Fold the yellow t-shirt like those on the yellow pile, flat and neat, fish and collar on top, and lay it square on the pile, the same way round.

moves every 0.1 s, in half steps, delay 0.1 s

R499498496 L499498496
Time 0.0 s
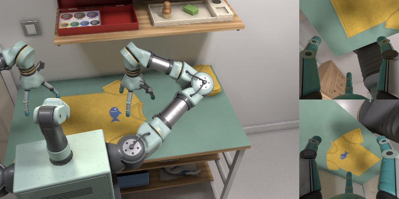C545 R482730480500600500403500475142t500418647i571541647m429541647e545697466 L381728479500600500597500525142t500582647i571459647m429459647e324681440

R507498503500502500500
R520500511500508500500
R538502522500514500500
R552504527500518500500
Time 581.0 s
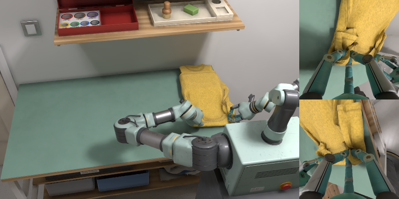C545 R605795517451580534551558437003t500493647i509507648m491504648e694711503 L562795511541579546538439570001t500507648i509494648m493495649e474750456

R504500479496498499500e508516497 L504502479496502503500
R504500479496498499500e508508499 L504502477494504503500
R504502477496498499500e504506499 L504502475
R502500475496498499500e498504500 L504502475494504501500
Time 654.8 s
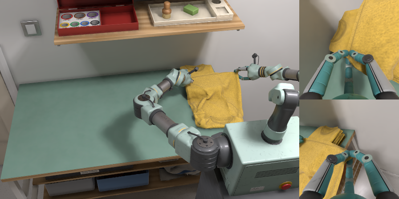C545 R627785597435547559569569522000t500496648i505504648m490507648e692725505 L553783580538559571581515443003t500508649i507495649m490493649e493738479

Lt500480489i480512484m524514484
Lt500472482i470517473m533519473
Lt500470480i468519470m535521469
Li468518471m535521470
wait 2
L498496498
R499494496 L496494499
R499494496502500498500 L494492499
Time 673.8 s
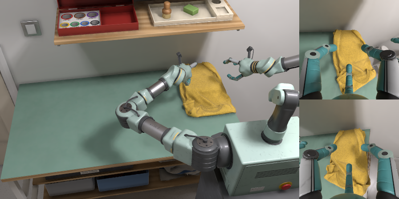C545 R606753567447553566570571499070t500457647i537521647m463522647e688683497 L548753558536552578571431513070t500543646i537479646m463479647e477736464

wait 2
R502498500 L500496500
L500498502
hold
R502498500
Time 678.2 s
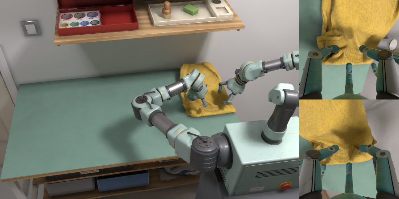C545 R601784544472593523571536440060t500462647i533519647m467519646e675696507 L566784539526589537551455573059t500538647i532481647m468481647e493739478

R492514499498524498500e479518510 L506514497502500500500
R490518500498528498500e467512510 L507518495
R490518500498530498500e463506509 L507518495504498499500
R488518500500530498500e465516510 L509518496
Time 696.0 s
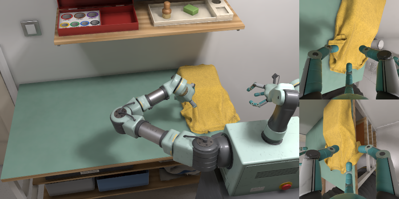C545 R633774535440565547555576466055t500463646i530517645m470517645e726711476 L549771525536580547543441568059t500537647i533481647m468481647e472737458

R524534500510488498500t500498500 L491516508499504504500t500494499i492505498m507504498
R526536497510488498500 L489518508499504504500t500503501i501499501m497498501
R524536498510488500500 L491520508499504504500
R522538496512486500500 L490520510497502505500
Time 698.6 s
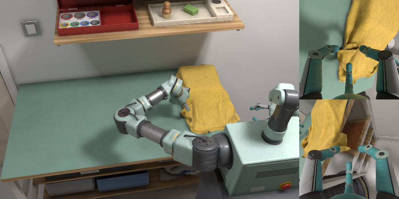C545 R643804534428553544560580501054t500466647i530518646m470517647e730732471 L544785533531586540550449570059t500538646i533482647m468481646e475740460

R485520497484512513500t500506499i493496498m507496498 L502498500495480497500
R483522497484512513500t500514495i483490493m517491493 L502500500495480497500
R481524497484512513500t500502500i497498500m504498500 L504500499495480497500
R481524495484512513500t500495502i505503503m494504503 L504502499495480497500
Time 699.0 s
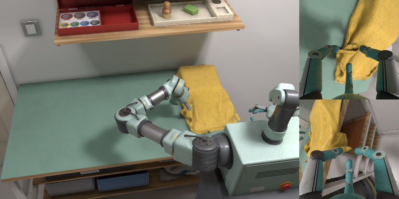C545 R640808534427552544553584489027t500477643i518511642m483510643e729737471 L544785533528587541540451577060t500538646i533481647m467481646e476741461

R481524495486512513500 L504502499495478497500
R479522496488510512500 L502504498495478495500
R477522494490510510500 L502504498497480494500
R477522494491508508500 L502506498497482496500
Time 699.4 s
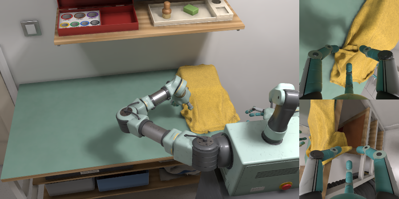C545 R637813533426550545546586479045t500470646i526515647m474515647e728745471 L544786533525587542529452583060t500538646i533481647m467481646e477742463

R477522494 L502506500498484498500
R477520494496502503500 L502506500498486498500
R475520494 L502506500498490498500
R477516494 L500508498498492498500
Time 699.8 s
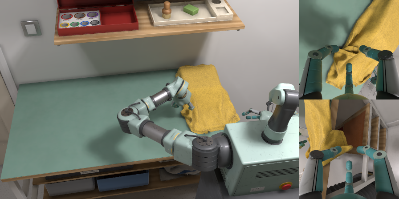C545 R633817533426550545542587474045t500469647i526515647m473516647e726752470 L545787533522588543520453586060t500538646i533481647m467481646e478743463

R475512494e483522509 L500508498500494498500
R477504498 L500508498
R478502500 L500508498
R479498506 L500508498
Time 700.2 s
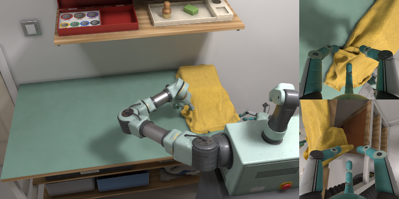C545 R629819533426550545542587474045t500469647i526515647m473516647e723756471 L545789534522588543517453587060t500538646i533481647m467481646e478744463

R479498508 L500510498
R478496512 L500510498
R480496514 L500510498
R482494515 L500508498
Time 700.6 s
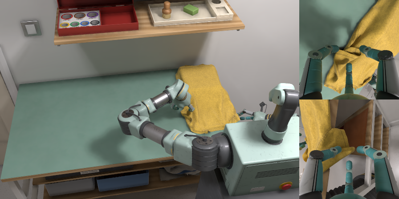C545 R625819534426550545542587474045t500469647i526515647m473516647e721757473 L545791534522588543517453587060t500538646i533481647m467481646e479745463

R484494515 L500508498
R486496513 L500506498
R488496510 L500506498
hold
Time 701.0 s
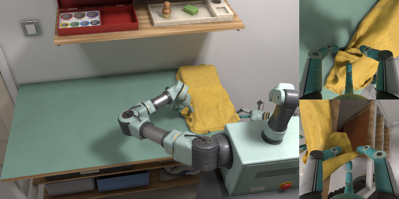C545 R622819537426550545542587474045t500469647i526515647m473516647e719757476 L545793534522588543517453587060t500538646i533481647m467481646e479746463

hold
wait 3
L500500498
L500502498
L499506496
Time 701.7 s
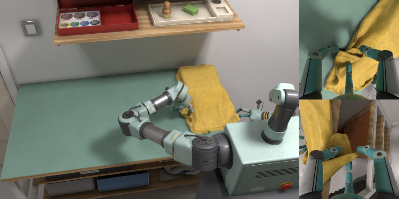C545 R622819538426550545542587474045t500469647i526515647m473516647e718757477 L545794534522588543517453587060t500538646i533481647m467481646e479747463

L499506496
L499506496
L500506498
L500506498498500500500
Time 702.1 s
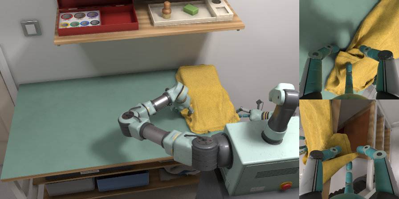C545 R622819538426550545542587474045t500469647i526515647m473516647e718757477 L545795533522588543517453587060t500538646i533481647m467481646e479748462

L500506498
L500504498
L500504498
hold
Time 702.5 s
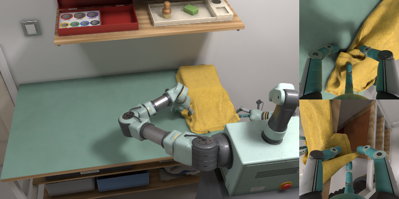C545 R622819538426550545542587474045t500469647i526515647m473516647e718757477 L545796533521588542517454587060t500538646i533481647m467481646e479748463

hold
L500498498
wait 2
R500498498t500505500i496497500m505497500 L501498496t500495500i496502500m504502500
L501500496502500500500
Rt500505500i496497500m505497500 L501500494t500495500i496502500m504502500
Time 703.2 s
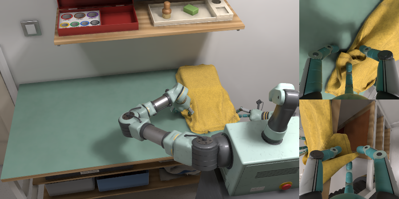C545 R622819538426550545542587474044t500470647i526515647m474515647e718757477 L545797533521588542517454587058t500537646i532482647m468481646e479748462

R500500498t500505500i495498500m505497500 L501500494t500495500i496502500m504502500
Rt500505500i495498500m505497500 Lt500495500i496502500m504502500
Rt500505500i495498500m505497500 L501500494t500495500i496502500m504502500
Rt500505500i495497500m505497500 Lt500495500i496503500m504502500
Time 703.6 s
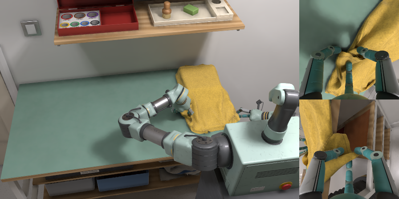C545 R622819538426550545542587474030t500478647i520512647m481511647e718757477 L545797533522588543517453587045t500530646i527484647m473484646e479749462

R502498498t500505500i496497500m505497500 L501500494t500495500i496503500m504502500
R502500498t500505500i495497500m505497500 Lt500495500i496503500m504502500
Rt500505500i495497500m505497500 L501500494t500495500i496502500m504503500
Rt500505500i495497500m505497500 L501498494t500495500i495502500m504503500
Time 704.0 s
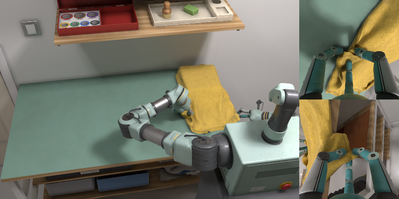C545 R622819538426550545542587474017t500484647i515509647m486508647e718757477 L545798532522588543517453587034t500524646i522488647m477487647e479749462

R500498498502500500500t500505500i495497500m505497500 L501496494t500495500i495502500m504503500
Rt500505500i495497499m506497499 L499494494t500495500i495502500m504502500
R500500498t500505500i495497499m506496499 L499494494t500495500i496503500m504502500
Rt500506500i494497500m506496499 L501494494t500495500i496503500m504502500
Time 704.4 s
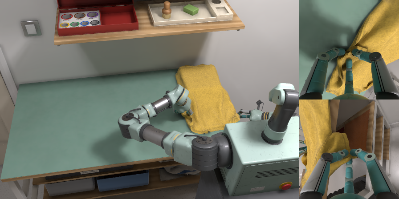C545 R622820538426550545543587475005t500489647i510505647m491505648e718758476 L545798531522588543517453587022t500517646i517490647m482490647e479749461

Rt500507499i494497499m503498498 L501494494t500495500i495503500m505502500
Rt500503499i493496499m503498498 L501494494t500495500i495503500m505502500
Rt500502498i492495498 L501494494t500495500i495503500m505503500
Rt500513493i485491490m517489490 Lt500495500i495503500m505503500
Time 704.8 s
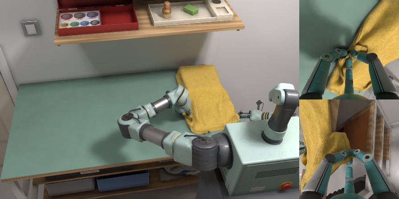C545 R622820538426549545543587475003t500492648i507504649m491506649e718758476 L545797531522588543517453587011t500511647i512493647m487492647e478749461

Rt500522487i475486480m528484480 L501494496t500495500i495503500m505503500
Rt500529481i468482469m536480469 Lt500494500i494504499m505503500
L499496496t500493499i493505498m506504499
Lt500497498i496503498m507504499
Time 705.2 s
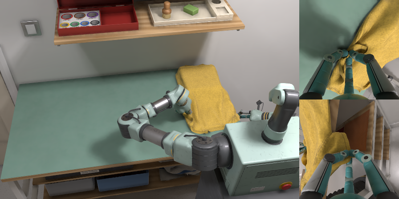C545 R622820538426549545543587475000t500493647i506503648m491505648e718758476 L546796530522588543517453587004t500508648i509494649m491494648e478749461

Lm508505498
Lt500485493i483510490m515509491
Lt500476486i472516479m525515479
Lt500469480i464520469m532519469
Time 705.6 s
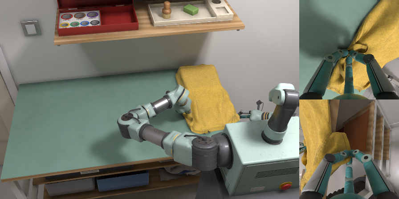C545 R622820538426550545543587475000t500493647i506503648m491505648e718758476 L545796530522588543517453587002t500508648i510495649m493495649e478749461

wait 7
R506494499 L502494498
R512492500 L502490498m532520471
R520488500 L504484497502502500500
R525484502 L503480495502504500500
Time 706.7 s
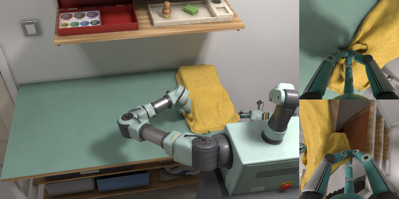C545 R623820538426549545543587475000t500493647i506503648m491505648e718757476 L546796530522588543517453587001t500506648i508494648m493495648e478748461

R527480501 L503476495
R527476501 L505474495502506500500
R527474501 L506474497
R527470501 L506472497502506502500
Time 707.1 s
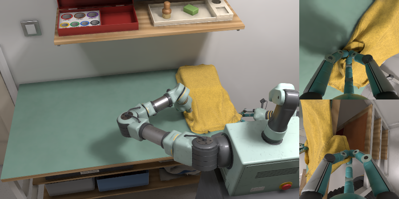C545 R627817539426550545543587475000t500493647i506503648m491505648e721753476 L546793530523587543519453586001t500507648i508494648m493495648e478747461

R525468502 L506472497500506502500
R525468502498500498500 L506472497502506502500
R520466500498502498500 L505474495502506500500
R518464501497502496500 L504474497502506500500
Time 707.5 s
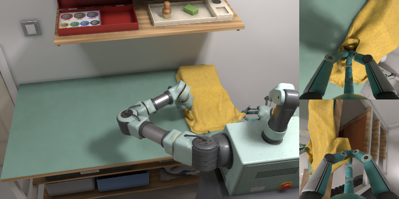C545 R632812539426550545543587475000t500493647i506503648m491505648e723746476 L547788529523587543523452585001t500506648i508494648m493495648e478744462

R514466499497502496500 L504474497
R510466500497502496500 L504476497500504500500
R508472499497502496500 L503482495500504500500
R506476499498502498500 L504486497
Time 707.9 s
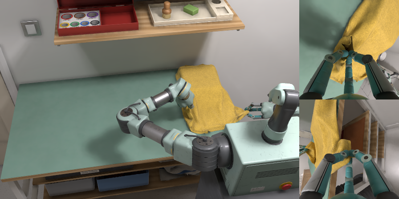C545 R635807540427552545544586472000t500493647i506503648m491505648e725739476 L548784529525587543525451584001t500506648i508494648m493495648e477742463

R502484498498502498500 L502490498
hold
hold
hold
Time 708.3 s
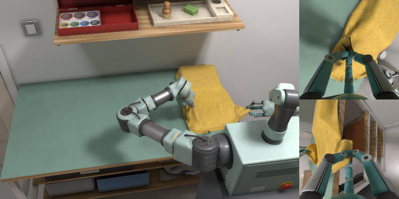C545 R636804540429553545544585471000t500493647i506503648m491505648e726736476 L549783529525587543526451584001t500506648i508494648m493495648e477741463

R500496498
hold
hold
hold
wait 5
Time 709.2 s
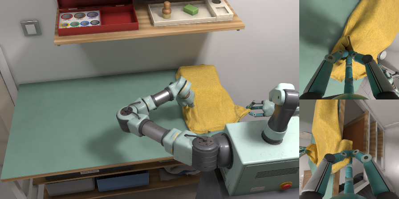C545 R636804540429553545544585471000t500493647i506503648m491505648e726735476 L549783529525587543526452584001t500507648i508494648m493495648e477741463

hold
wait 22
L499486496502504502500
R502496498 L501476496504506501500
R504494499 L501466494506508501500m533519470
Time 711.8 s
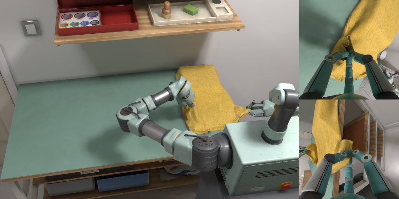C545 R636804540429553545544585471000t500493647i506503648m491505648e726735476 L549782529525587543527451583001t500507648i507494648m492496648e477741463

R506492499 L501462494506508501500
R506492499 L503458495506510501500
R508492499 L505454495507512503500
R508492499 L509454494507514503500
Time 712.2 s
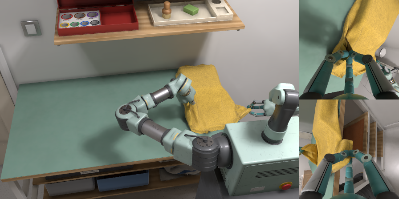C545 R637803540429553545544585471000t500493647i506503648m491505648e726734476 L549776528527585545532448580000t500507648i507494648m492496648e476738463

R508492499 L511454496507514503500
R508490499 L515460495507514503500
R510490498 L518466497507514503500
R510488498 L520476496506514501500
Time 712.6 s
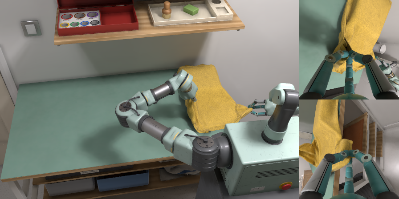C545 R639802540429553545544585471000t500493647i506503648m491505648e727732476 L552769528529584545539446575000t500507648i507494648m492496648e476734464

R510490498498500498500 L522486498506512501500
R508488499 L533494500506512501500
R508488499 L541500503505512503500
R508488499500502498500 L551506503505512503500
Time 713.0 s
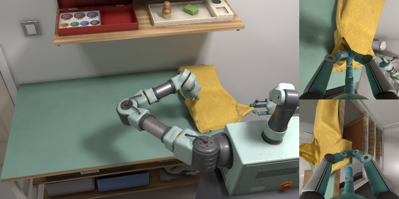C545 R640800540429554545545584470000t500493647i506503648m491505648e727729476 L556767528532583546545444569000t500507648i507494648m492496648e478733466

R508486499 L556508504505512503500
R506484499500502498500 L560512506505512503500
R506484499 L560514506505512503500
R506486499498500498500 L556516506505510503500
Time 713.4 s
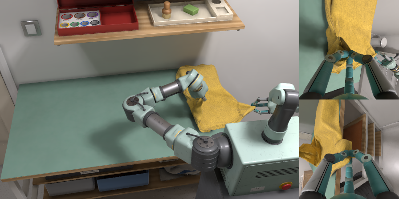C545 R642798540430555545545584469000t500493647i506503648m491505648e727727475 L566768529533582546551443565000t500507648i507494647m492496648e484734472

R504486497 L552518505505508503500
R502486498498502498500 L547522504505508503500
R502486498 L543526502505508503500
R502486498 L541532503503508504500
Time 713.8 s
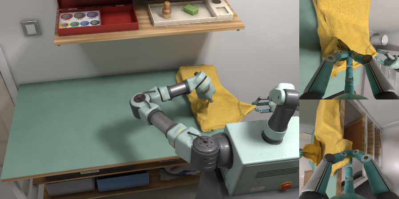C545 R643796540430556545546583468000t500493647i506503648m491505648e727723476 L575772531534582546556443560000t500507648i506494647m491496648e490736477

R500484498498500498500 L537536503503506504500
R498484498 L535540504503506504500
R498484498498502498500 L533540502505506503500
R497486496500502498500 L529540501
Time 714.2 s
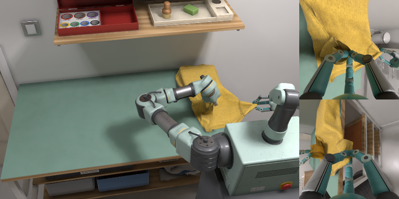C545 R643794541431557545546582467000t500493647i506503648m491505648e727720476 L582779532534582546560444557000t500507648i506494647m491496648e496739481

R497484496500502498500 L527538501502504502500
R498486498499502496500 L522536500502504502500
R498486498 L520532500502504502500
R498488498498502498500 L518532501502504502500
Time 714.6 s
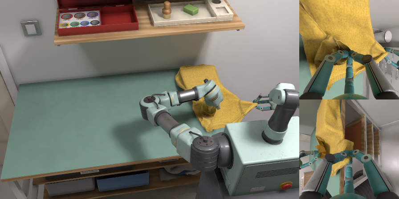C545 R643792540432558545547581466000t500493647i506503648m491505648e727718476 L587786532534582546562443555000t500506648i506494647m491496648e500744482

R497488496498500498500 L516530501
R500488498498500498500 L514526499500504502500
R500488498 L512524498
R498490498500502498500 L508522499
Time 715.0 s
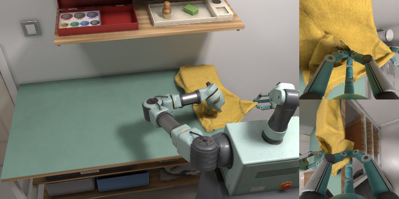C545 R643791540433559545547581465000t500493647i506503648m491505648e727716477 L590791533534582546563444553000t500506648i506494647m491496648e503748483

R497492496 L506518499
L502510500502500500500
hold
hold
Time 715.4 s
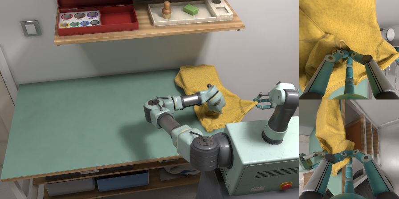C545 R643790540434560545548580464000t500493647i506503648m491505648e726715476 L591795533534582546564444553000t500507648i506494647m491496648e505750483

hold
Lt500471480i468520472m533518471
Lt500482487i478515482m523512481
Lt500504496i500502495m502500494
Lt500519499i516493499m486491498
Lt500520499i519491500m484489499
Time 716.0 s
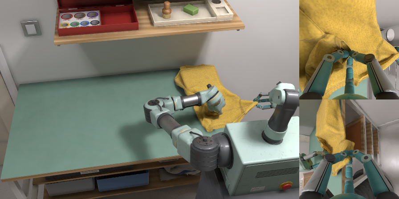C545 R643790540434560545548580464000t500493647i506503648m491505648e727715476 L591795533534582546564444553003t500509646i507495645m490496646e505750483

Lt500518501i518490502m484489502
Lt500507500i508495501m493495501
Lt500501500i502499500
Li499500500
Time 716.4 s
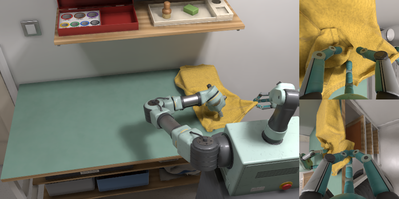C545 R643790540434560545548580464000t500493647i506503648m491505648e727715476 L591795533534582546564444553041t500529646i525486646m475486646e505750483

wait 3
L499498496
L503498495
L505498495
L509498494
L511496494
L515496493
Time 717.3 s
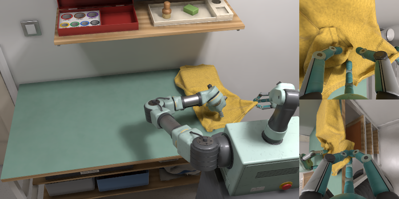C545 R643790540434560545548580464000t500493647i506503648m491505648e726715476 L592795533534582546564444553041t500528646i524486646m475486646e505750483

L515496493
L517498493
L517498493
L521498490
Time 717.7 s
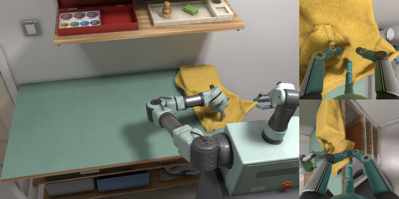C545 R643790540434560545548580464000t500493647i506503648m491505648e726715476 L594795532534582546564444553041t500528646i524486646m475486646e507750484

L523496490
L526494487
L528492489
L528490487
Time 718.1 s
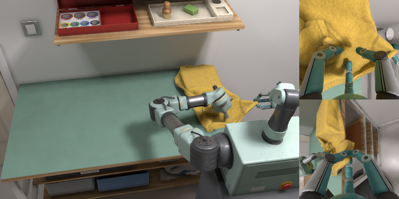C545 R643790540434560545548580464000t500493647i506503648m491505648e726715476 L598795531534582546564444553041t500528646i524486646m475486646e511750486

L525488490
L516482489
L509476492
L499466494500500498500
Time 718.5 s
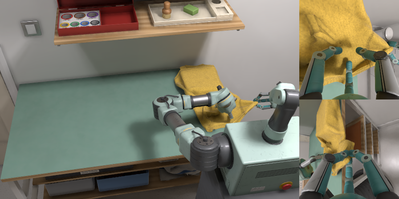C545 R643790540434560545548580464000t500493647i506503648m491505648e726715476 L603793529534582546564444553041t500528646i524486646m475486646e515750487

L495456495499498496500
L489450494
L487448494499496496500
L483452495497496496500
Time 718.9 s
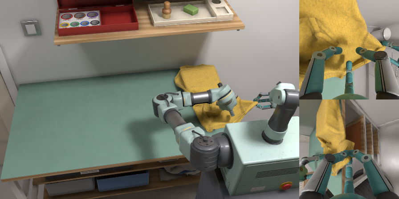C545 R643790540434560545548580464000t500493647i506503648m491505648e726715476 L603787528535582546562443553041t500528646i524486646m475486646e514746488

L477460494497496494500
L466462494497496494500
L456466492499496496500
L446466491499496496500
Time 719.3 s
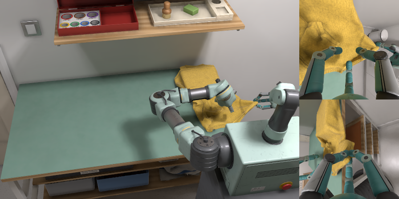C545 R643790540434560545548580464000t500493647i506503648m491505648e726715476 L599780527536581546560442556041t500528646i524486646m475486646e510742488

L439470489499494496500
L433472488499494494500
L428474486499494496500
L425476487499494496500
